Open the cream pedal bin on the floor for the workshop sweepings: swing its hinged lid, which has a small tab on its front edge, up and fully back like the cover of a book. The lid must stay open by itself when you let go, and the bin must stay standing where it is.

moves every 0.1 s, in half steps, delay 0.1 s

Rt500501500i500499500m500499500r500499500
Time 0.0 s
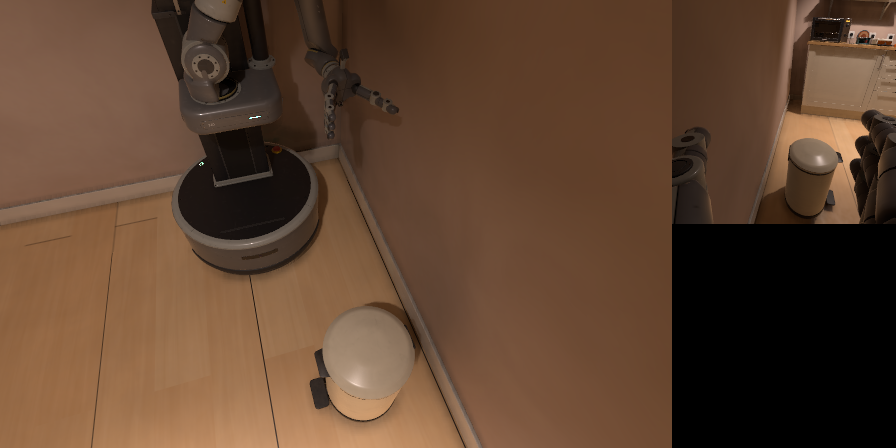C553 R514643450539512409408498460152t500408676i530590678m500590678r470590678e460540502

R501510489503502503500t500509500i500491500m500491500r500491500
R505528470510504506500t500512500i500488500m500488500r500488500
R506548451517506510500t500511499i500489499m500489499r500489499
R504562435522508513500t500508499i500490499m500490499r500490499
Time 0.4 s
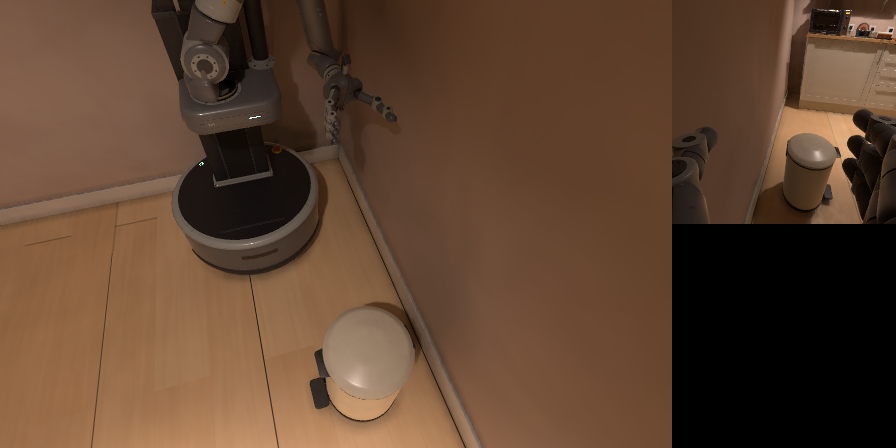C553 R515647445537517409407498462138t500418677i530579679m500579679r470579679e461541500

R500570426524508515500t500507500i500489500m500489500r500489500
R495572421526508514500t500506500i500488500m500488500r500488500
R488570420530508511500t500507500i500488500m500488500r500488500
R484568421531508509500t500508499i500488500m500488500r500488500
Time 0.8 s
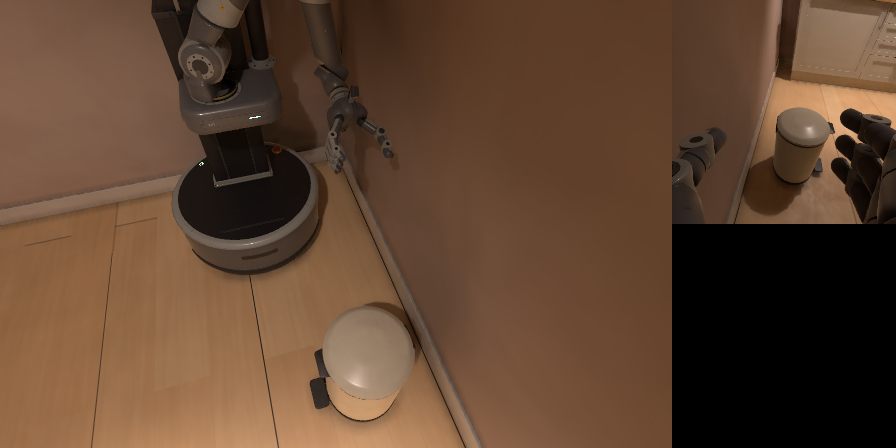C553 R515663429528536411405494468116t500426676i530565678m500565678r470565678e466543490

R482566420530510505500t500508499i500488500m500488500r500488500
R478566421530510503500t500509500i500488500m500488500r500488500
R474566420530508503500t500510500i500488500m500488500r500488500
R471564419531508500500t500511500i500495500m500495500r500495500
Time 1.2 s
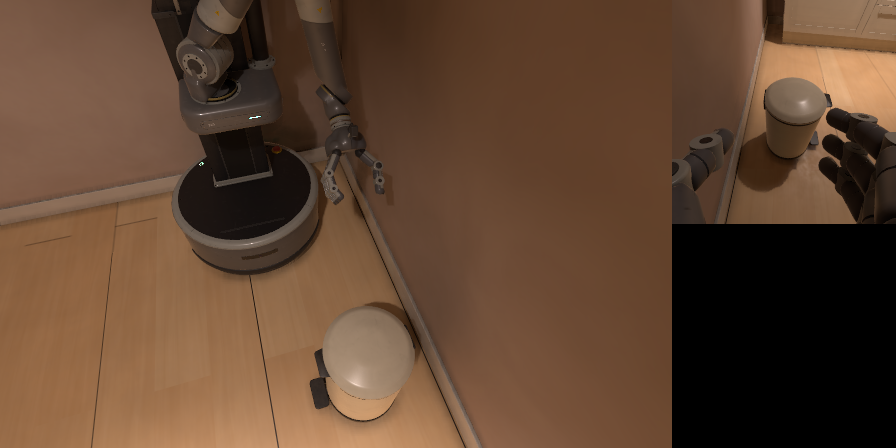C553 R510679412520556419403497474092t500435676i530551678m500551678r470551678e467545475

R469564417531510499500t500511500i500495500m500495500r500495500
R469562417530510497500t500511500i500496500m500496500r500496500
R467560418531510492500t500511500
R465560418531510490500t500502500
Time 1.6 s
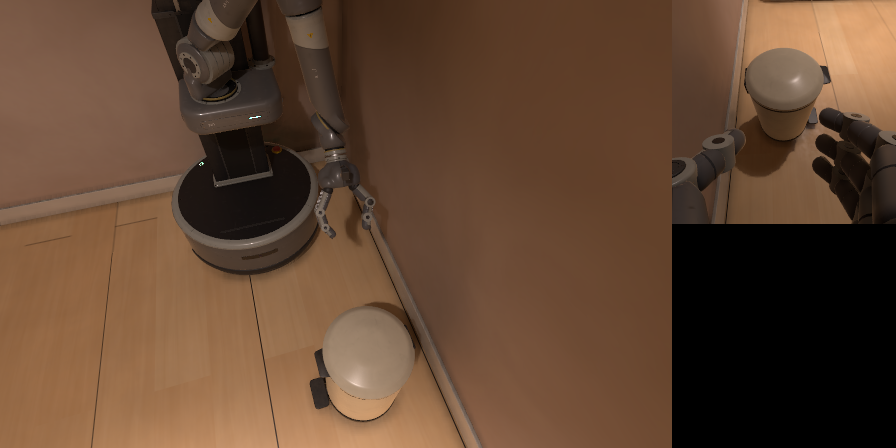C553 R504693393515572432402504482073t500447676i530544678m500544678r470544678e466549459

R465558416530510488500t500509499i500494499m500494499r500494499e457528402
R464556414530512486500t500501500i500499500m500499500r500499500
R462552415527512483500t500509499i500496500m500496500r500496500
R465550418524510482500t500502500i500502500m500502500r500502500
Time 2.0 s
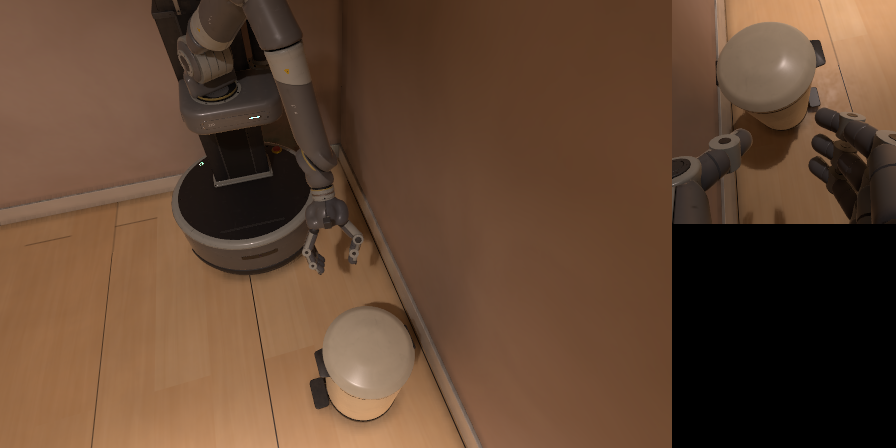C553 R496707375516584448401515494064t500453676i530541678m500541678r470541678e458556438

R465548418524512480500t500501500i500502500m500502500r500502500
R467544419521512478500
R467540419519512477500
R467538418518512475500
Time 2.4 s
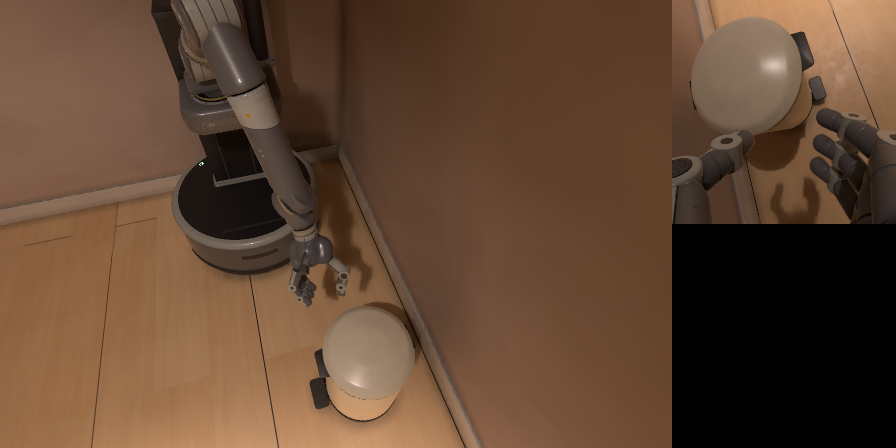C553 R488717358525589461405530507063t500456676i530542678m500542678r470542678e442566418

R469538417516514473500
R468538413515514469500
R467536411512516466500
R466534412508518465500
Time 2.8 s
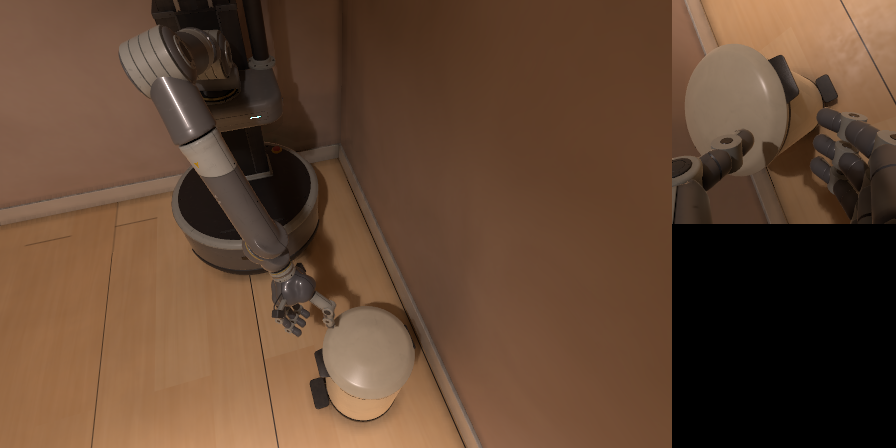C553 R481726339538587469414546522064t500455676i530542678m500542678r470542678e419582402

R469530417506518466500e394602471
R472526420502518467500e407598484
R477524423500518467500e407606492
R476522444498514474500e423592499
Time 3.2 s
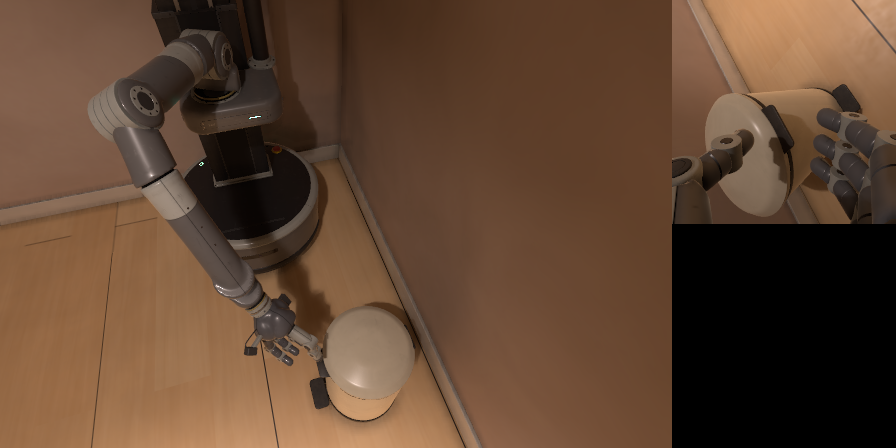C553 R475732322554577466431563535064t500455676i530542678m500542678r470542678e398602395

R487510466496510483500e447564503
R496504483498506490500e472534503
Re488516501
hold
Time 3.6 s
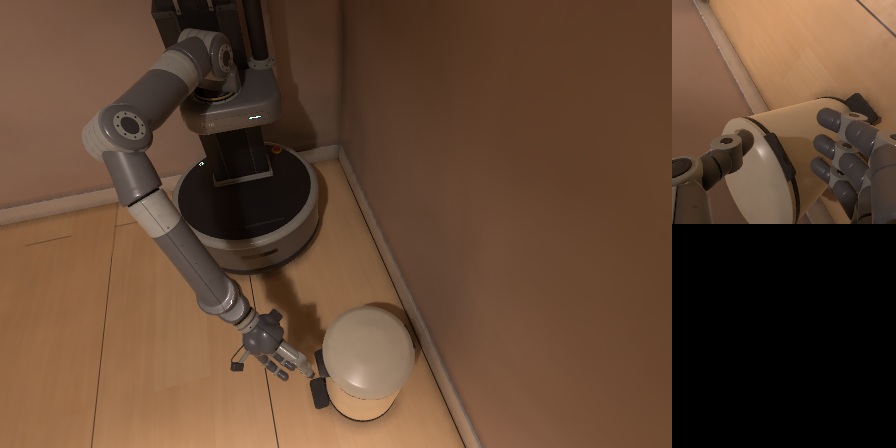C553 R472734315560571462441571538064t500455676i530542678m500542678r470542678e387615395

hold
hold
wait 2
R502500501
hold
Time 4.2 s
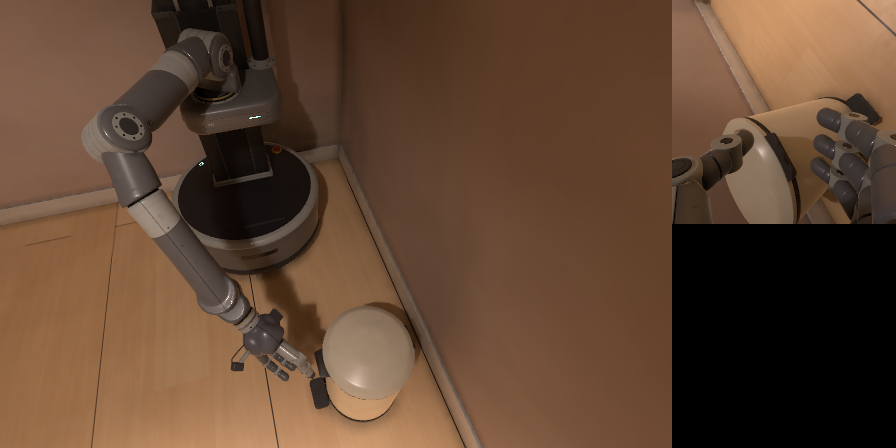C553 R472734315560570462441571538064t500455676i530542678m500542678r470542678e386616396

hold
hold
R516516498
R532532496
R542532494
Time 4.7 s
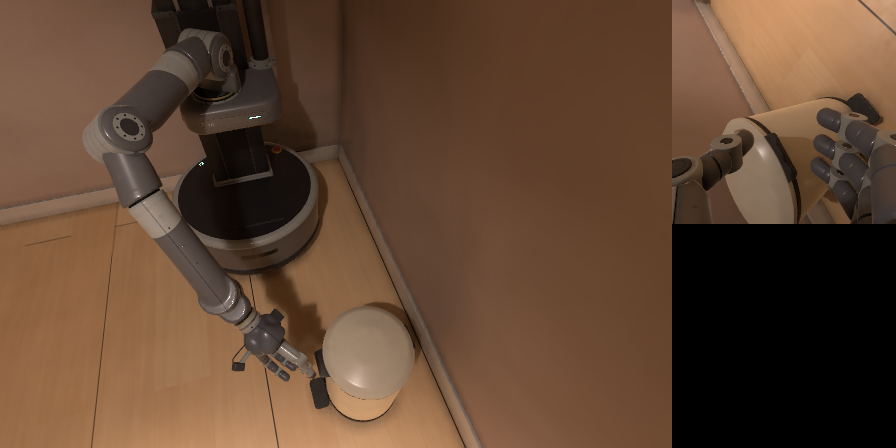C553 R474736315560570462441571538064t500455676i530542678m500542678r470542678e388617395

R539520492
R538510495
R534502496500502502500
R524488496
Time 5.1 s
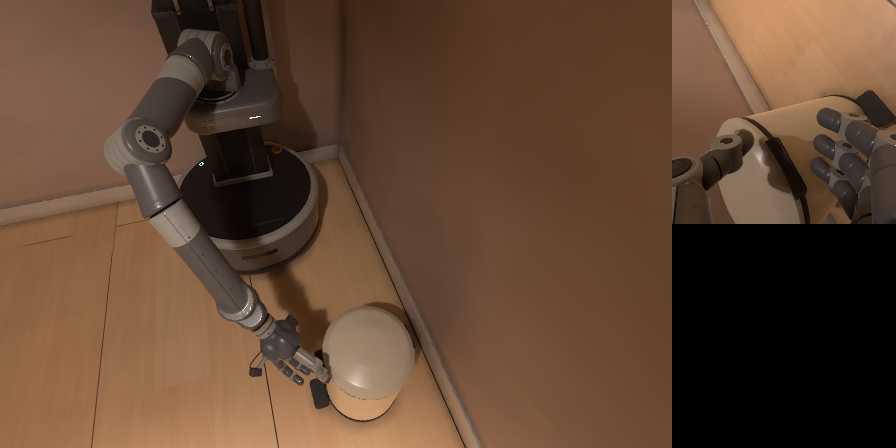C553 R483741314560570462441571538064t500455676i530542678m500542678r470542678e396623394

R514478499
R504470499
R502464500
R504456501
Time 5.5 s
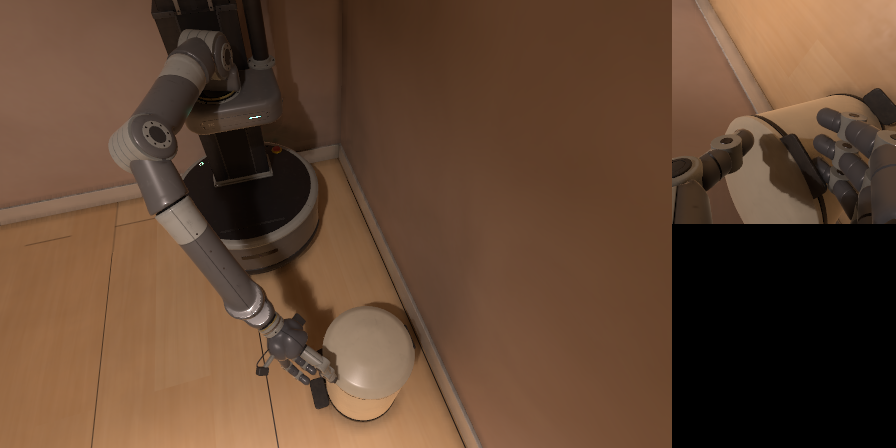C553 R486737313559571462440570539064t500455676i530542678m500542678r470543678e399619393

R507444502500498498500
R514426505
R520412505500498498500
R531402509500498498500r500498500
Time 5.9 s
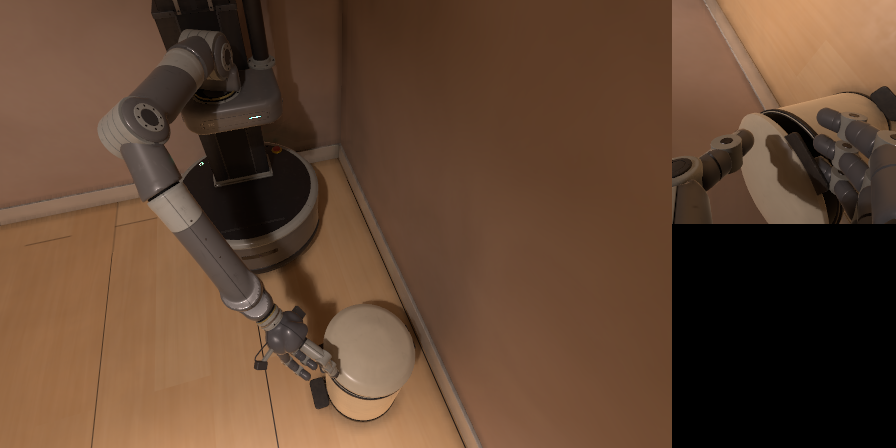C553 R488725314560570462441571538064t500455676i530542678m500542678r470544678e398608394

R538400511500496498500
R545402516499496496500r500497500
R551408516499496496500
R560414518497494497500r500496500e528444520
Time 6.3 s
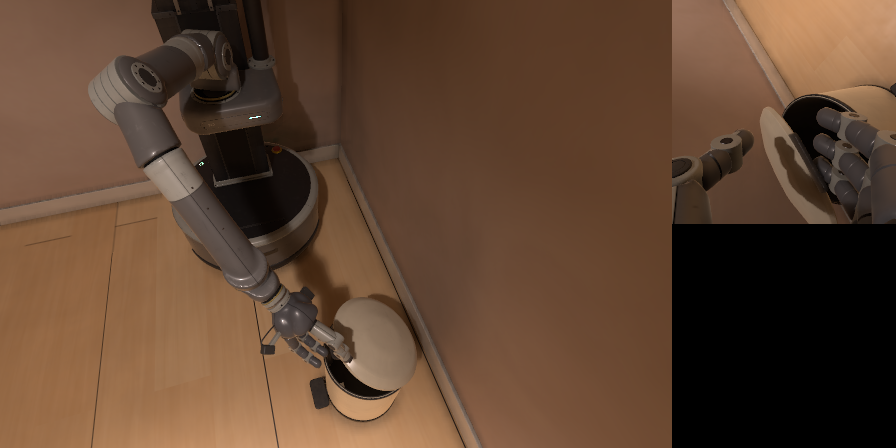C553 R496703316562569462442573536064t500455676i530542678m500542678r470545678e403591398

R569418520497494495500
R574426523499496494500
R582432525499496494500
R587440526497496495500r500497500
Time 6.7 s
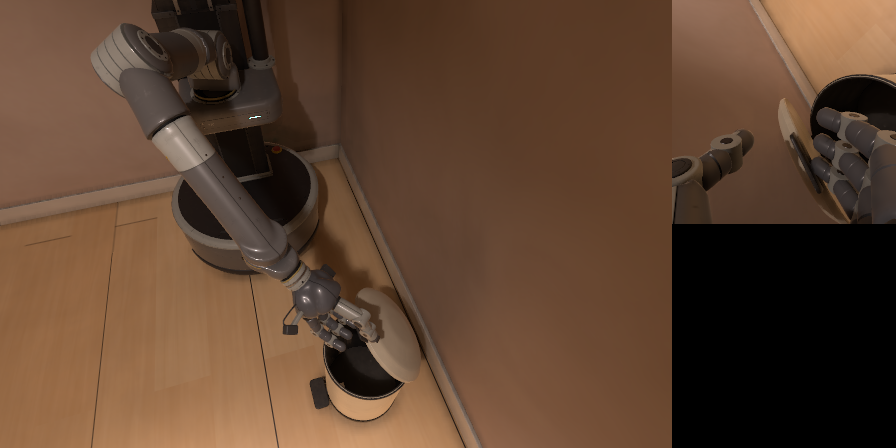C553 R510685320566566463443575532064t500455676i530542678m500542678r470543678e410580402

R589450525497496497500
R591460527499496496500
R587468526
R573478521500498498500
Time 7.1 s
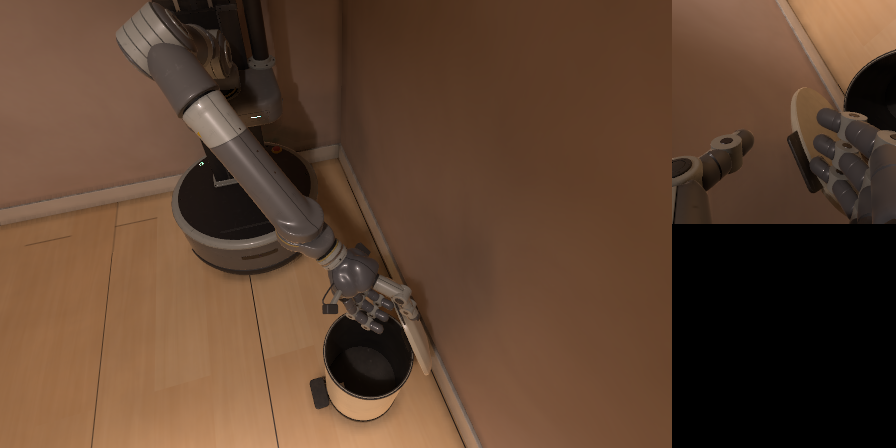C553 R530674326569563464444578529064t500455676i530542678m500542678r470542678e422574406

R564486517r500499499
R551494514500500498500r500500499
R542496512
R531498509r500502500
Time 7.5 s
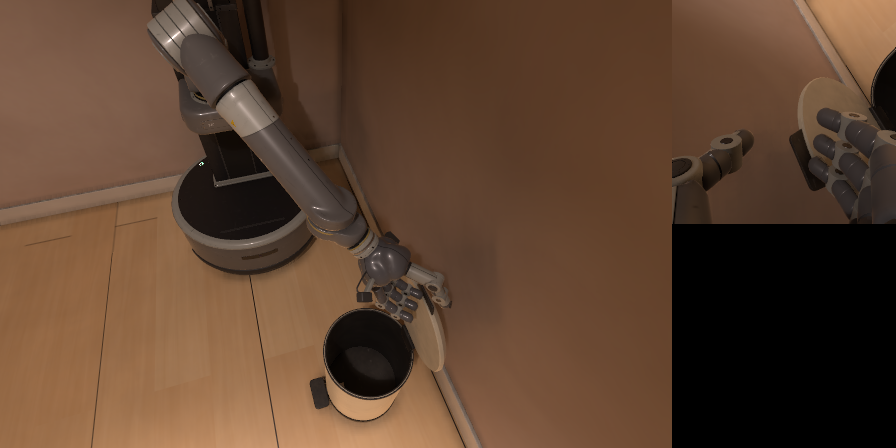C553 R544671331570562465445578528064t500455676i530542678m500542678r470541678e433574409

R527498508
R522498507
R516500504
R509500502
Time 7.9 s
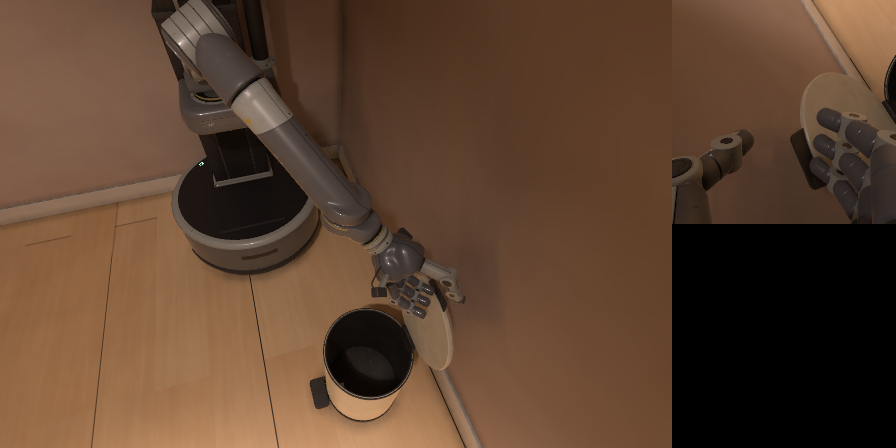C553 R551670332570562465445579528064t500455676i530542678m500542678r470542678e438574411

R507500502
hold
Rr500499501
R500500502t500495500i500505500m500505500r500503501
R480498495t500487500i500513500m500513500r500513501
